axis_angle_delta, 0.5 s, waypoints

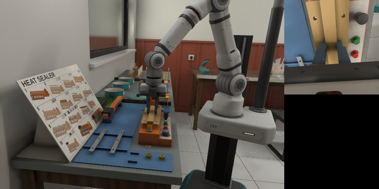R 374 -287 889, 0 0 -100, -35 94 0, 22. Base. Camera 1154 49 1201, -86 -43 -27, -45 89 3

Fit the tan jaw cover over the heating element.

position: 0.0 0.0 -1.1; rotation: 0.06 -0.78 0.63 0.2; gripper: 1.7
base: 0.0 0.0 0.0
